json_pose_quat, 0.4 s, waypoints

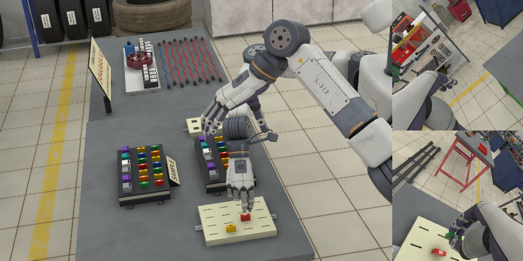R 463 14 952, 0 0 -100, 4 100 0, 4, tips 15 37 124, 24 55 126, 6 57 125, -10 40 58, -21 40 53. L 501 304 1365, 0 0 -100, -100 0 0, 96, tips 15 12 123, 21 -106 124, 4 -106 125, -13 -107 122, -28 -104 102. Base. Camera 563 1287 1922, 2 -87 -49, -100 2 -8
{"right": {"position": [0.463, 0.014, 0.952], "rotation": [0.001, 0.020, 1.000, -0.001], "gripper": 0.004, "thumb": [0.015, 0.037, 0.124], "index": [0.024, 0.055, 0.126], "middle": [0.006, 0.057, 0.125], "ring": [-0.010, 0.040, 0.058], "little": [-0.021, 0.040, 0.053]}, "left": {"position": [0.501, 0.304, 1.365], "rotation": [0.001, 0.707, -0.707, 0.000], "gripper": 0.096, "thumb": [0.015, 0.012, 0.123], "index": [0.021, -0.106, 0.124], "middle": [0.004, -0.106, 0.125], "ring": [-0.013, -0.107, 0.122], "little": [-0.028, -0.104, 0.102]}, "base": [0.000, 0.000, 0.000]}

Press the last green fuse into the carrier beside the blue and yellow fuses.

{"right": {"position": [0.460, -0.057, 0.962], "rotation": [-0.001, 0.332, 0.943, 0.001], "gripper": 0.000, "thumb": [0.017, 0.052, 0.118], "index": [0.022, 0.047, 0.123], "middle": [0.006, 0.050, 0.122], "ring": [-0.011, 0.042, 0.057], "little": [-0.021, 0.040, 0.052]}, "left": {"position": [0.501, 0.303, 1.366], "rotation": [0.000, 0.707, -0.707, 0.000]}}
